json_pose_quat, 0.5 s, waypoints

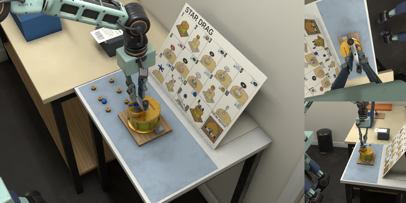R 552 -4 955, 0 0 -100, -100 8 0, 17. Base. Camera 116 -679 1857, 38 52 -76, 81 -58 1
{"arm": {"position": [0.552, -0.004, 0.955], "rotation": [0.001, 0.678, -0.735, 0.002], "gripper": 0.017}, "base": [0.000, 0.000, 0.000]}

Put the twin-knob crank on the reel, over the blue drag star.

{"arm": {"position": [0.552, -0.003, 0.941], "gripper": 0.012}}
